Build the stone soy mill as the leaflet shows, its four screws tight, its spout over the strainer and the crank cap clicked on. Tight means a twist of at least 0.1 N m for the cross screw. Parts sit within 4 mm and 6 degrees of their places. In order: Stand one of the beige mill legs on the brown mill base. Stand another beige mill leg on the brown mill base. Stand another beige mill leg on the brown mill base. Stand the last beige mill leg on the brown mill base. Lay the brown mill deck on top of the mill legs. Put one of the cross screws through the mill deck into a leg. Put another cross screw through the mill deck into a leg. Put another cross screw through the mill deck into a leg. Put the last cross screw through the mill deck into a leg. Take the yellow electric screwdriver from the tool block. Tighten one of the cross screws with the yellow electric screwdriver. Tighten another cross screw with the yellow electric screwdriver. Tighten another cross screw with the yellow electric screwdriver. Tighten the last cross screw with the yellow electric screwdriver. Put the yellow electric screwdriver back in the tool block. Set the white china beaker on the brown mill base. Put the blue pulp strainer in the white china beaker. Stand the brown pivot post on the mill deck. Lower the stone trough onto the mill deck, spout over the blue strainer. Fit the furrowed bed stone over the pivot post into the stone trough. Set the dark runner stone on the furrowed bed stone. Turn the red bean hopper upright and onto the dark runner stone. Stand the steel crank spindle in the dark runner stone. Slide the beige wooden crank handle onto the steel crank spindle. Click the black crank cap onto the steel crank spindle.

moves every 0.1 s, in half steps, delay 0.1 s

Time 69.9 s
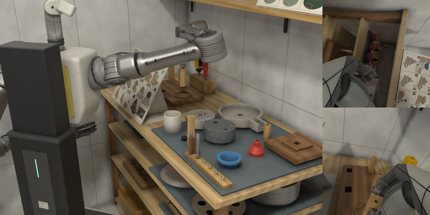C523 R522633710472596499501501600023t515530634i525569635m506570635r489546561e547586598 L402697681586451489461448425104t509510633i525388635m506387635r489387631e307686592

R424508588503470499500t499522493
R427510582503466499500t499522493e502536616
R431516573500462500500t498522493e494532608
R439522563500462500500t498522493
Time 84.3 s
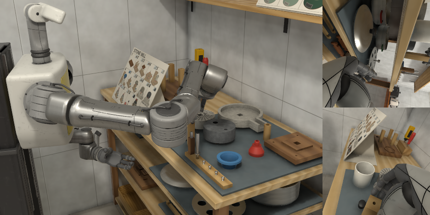C523 R527654584472596500501500600036t514524634i526576636m507577635r489543571e503613482 L452697596532451419415448498104t509510633i525388635m506387635r489387631e328686635

Ri500494500m500495500
Rt501503500i500493499m500495500
R498498499t501503500i500493499m500495500
Rt501504500i500494500m500495500
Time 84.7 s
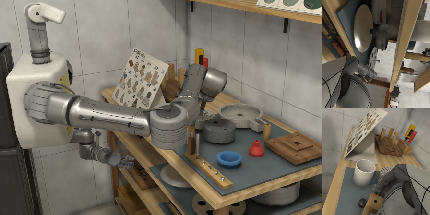C523 R527654584472596500501500600027t515527634i526570636m507572635r489543571e503613482 L452697596532451419415448498104t509510633i525388635m506387635r489387631e328686635

Rt500499500i499500500m500495500
Rt500506499i499498499m500498499
Rt501514497i499495498m499495498r500501498
Rt502523494i499491497m499493496r500500497
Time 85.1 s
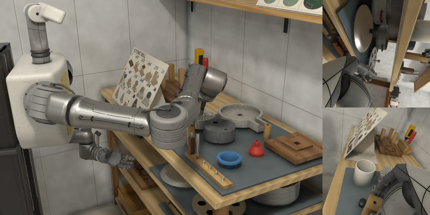C523 R527654584473596500501500600026t515526634i525568635m507568636r489543571e503613482 L452697596532451419415448498104t509510633i525388635m506387635r489387631e328686635

R497494501t502522494i499490497m499491496r500500497
R497478501t502522493i498488496m500489495r500500497
R498458499t502522494m500489496r500500497
R498442499500502500500t502522494r500500497
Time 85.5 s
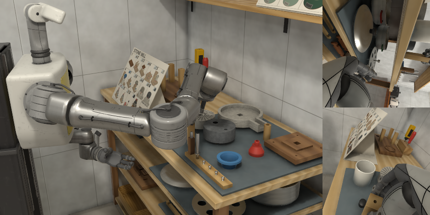C523 R527653584472596500501500600023t515529634i526567635m507569635r489544568e503612482 L452697596532451419415448498104t509510633i525388635m506387635r489387631e328686635

R499436502500504500500t502522494r500501497
R499444502t502522494r500501497e502466504 Le502504501
R497458501t502522494r500501497
R497476501t502522494r500501497
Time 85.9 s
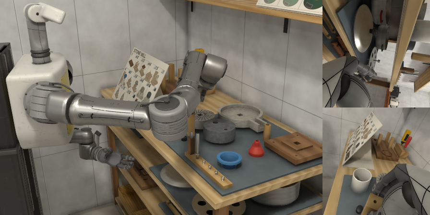C523 R527641584473596501503500600023t515529634i526567635m507568635r489544564e503606482 L452697596532450419415448498104t509510633i525388635m506387635r489387631e328686635

Rt502522494
Rt501522494r500501499
Rt501522494r500501499
Rt501522493
R498494499t501522493 L497494501
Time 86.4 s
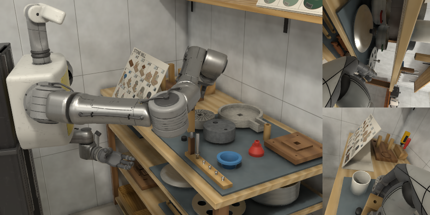C523 R527638584472596501503500600023t515529634i526567635m507568635r489546560e503604482 L452697596532451419415448498104t509510633i525388635m506387635r489387631e328686636

R498486499t501522493e500488500 L497486501e501492503
R497476501t501522494e500478500 L498478499e502480501
R497468501t501522494e502468501 L498470499e503470499
R497460501t501522494e502462501 L498462499e503464499
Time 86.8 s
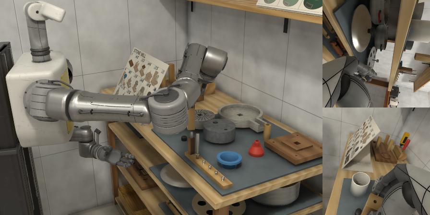C523 R527635584472596501503500600023t515529634i526567635m507568635r489546560e503601482 L452694596532450419415448498104t509510633i525388635m506387635r489387631e328684636

R498452499t501522493e501458503 L499454502e501460503
R498446499t501522493e501454503 L499446502e499458504
R497448501t501522493e501456503 L497448501e501458503
R497454501t501522494e501458503 L498454499e502458501
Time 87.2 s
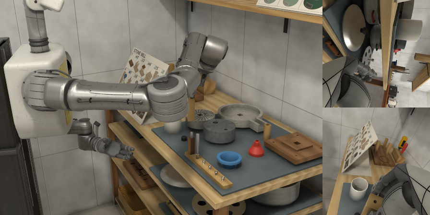C523 R527625584472596501503500600023t515529634i526567635m507568635r489546560e503593482 L452684596532451419415448498104t509510633i525388635m506387635r489387631e327676636

R497454501t501522494e501458503 L498456499e502458501
R498454499t501522494e502458501 L498456499e502458501
R498458499t501522493e500460500 L497458501e503458499
R498458499t501522493e500458500 L497458501e503458499
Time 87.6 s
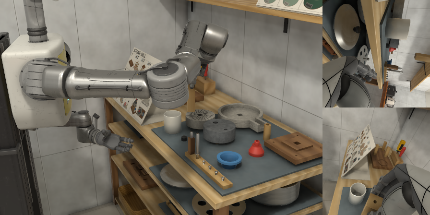C523 R527615584472596501503500600023t515529634i526567635m507568635r489546560e503581482 L452673596532451419415448498104t509510633i525388635m506387635r489387631e327664636

R497454501t501522493e501456503 L498454499e502458501
R497454501t501522493e501458503 L498456499e502460501
R497458501t501522494e501460503 L497460501e503460499
R497456501t501522494e502458501 L499456502e503460499
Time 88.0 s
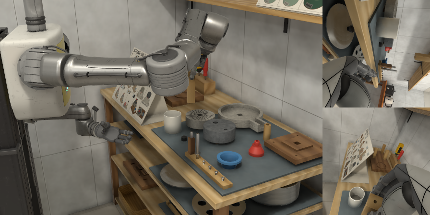C523 R527607584472596501503500600023t515529634i526567635m507568635r489546560e503574482 L452665596532451419415448498104t509510633i525388635m506387635r489387631e327657636

R497456501t500522494e502458501 L500456500e502460501
R498456499t500522493e502460501 L498458499e502460501
R498458499t500522493i499489497e500462500 L497460501e503460499
R497456501t500522493e502460501 L497458501e502460501
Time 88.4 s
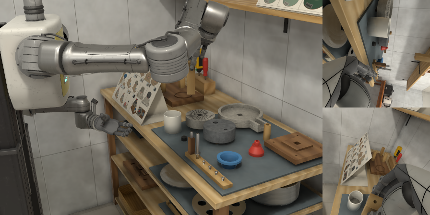C523 R527597584472596501503500600023t515529634i526567635m507568635r489546560e503563482 L452656596532451419415448498104t509510633i525388635m506387635r489387631e327646636

R497456501t500522493e501460503 L498458499e502460501
R497456501t500522493e502458501 L498456499e502460501
R498458499t500522493e500460500 L497458501e503460499
R498458499t500522493e500460500 L497458501e502460501
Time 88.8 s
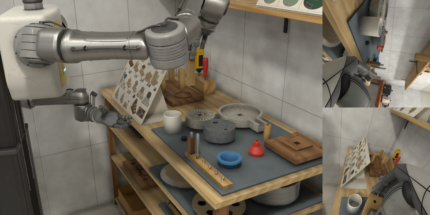C523 R527588584472596501503500600023t515529634i527567636m507569635r489546560e503554482 L452647596532451419415448498104t509510633i525388635m506387635r489387631e327638636

R497458501t500522493e502460501 L498458499e502460501
R497454501t500522493e501458503 L498456499e502460501
R496456499t500522493e502460501 L497458501e503460499
R496456499t500522493e500460500 L497458501e502460501
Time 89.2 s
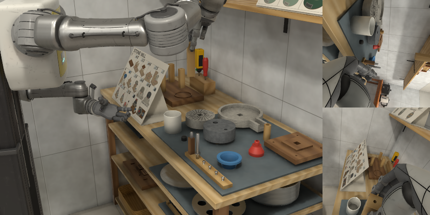C523 R527580584472596501503500600023t515529634i527567636m507569635r489546560e503548482 L452639596532451419415448498104t509510633i525388635m506387635r489387631e327631636

R498458499t500522493e502460501 L497460501e503460499
R498456499t500522493e501458503 L500458500e503460499
R497458501t500522493e501460503 L500458500e504460501
R497464501t500522493e502462501 L498464499e504460501
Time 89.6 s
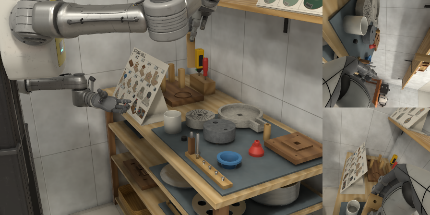C523 R527571584472596501503500600023t515529634i527567636m507569635r489546560e503537482 L452629596532451419415448498104t509510633i525388635m506387635r489387631e327620636

R497472501t500522493e500468500 L497472501e504464498
R497480501t500522493e500480500 L497480501e504478498
Rt500522493
Rt500522493
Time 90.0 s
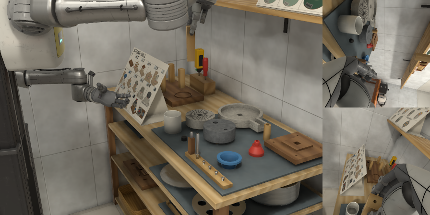C523 R527567584472596501503500600023t515529634i527567636m507569635r489546560e503532482 L452626596532450419415448498104t509510633i525388635m506387635r489387631e328615636

Rt500522493
Rt500522493
Rt500522493
Rt500522493
Rt500522493 B501500503
Rt500522493 B502501510
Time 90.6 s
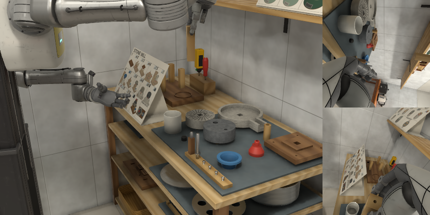C523 R527567585472596501502500600023t515529634i527567636m507569635r489546560e503532483 L452625596533451419415448498104t509510633i525388635m506387635r489387631e328615635

Rt500522493 B504501520
R499498502t500522493 B505502529
Rt500522493 B507503538
Rt500522493 B508504547
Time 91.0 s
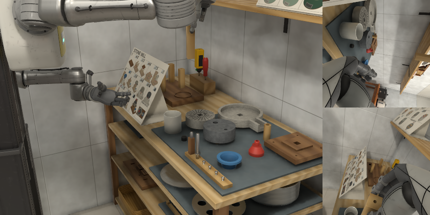C523 R528567594472596499496500600023t515529634i527567636m507569635r489546560e509533489 L452626601538451422415448492104t509510633i525388635m506387635r489387631e326615633

Rt500522493 B510504555
Rt500522493 B511504562
Rt500522493 B512505568
Rt500522493 B513506573
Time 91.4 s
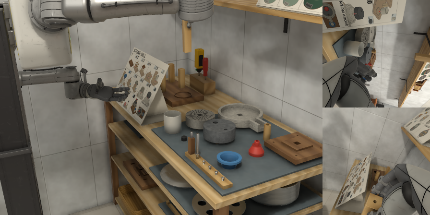C523 R525567621473596494480500598022t515529634i527567636m507569635r489546560e523532512 L449626615550451429418448478104t509510633i525388635m506387635r489387631e320615626

Rt501522493 B514506577
Rt501522493i497489496 B514506581
Rt501522493 B515506584
Rt501522493 B515506585
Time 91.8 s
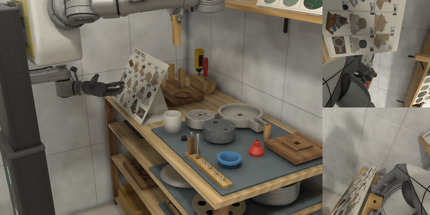C523 R515567656475596488458500591022t515529634i526567636m507568635r489546560e537532549 L442626633565451442425448460104t509510633i525388635m506387635r489387631e314615615

Rt500522494 B515507585
Rt500522494 B515507584
Rt500522494 B515506582
Rt500522494 B514506579
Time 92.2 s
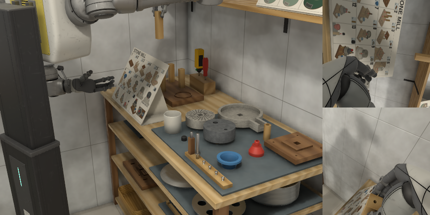C523 R495567690479596482437500578023t515529634i525567635m507568635r489546560e543532592 L431625650577451460437448443104t509510633i525388635m506387635r489387631e310615601

Rt500522494 B514506575
Rt500522493 B513505571
Rt500522493m499490496 B511505565
Rt500522493 B510504558
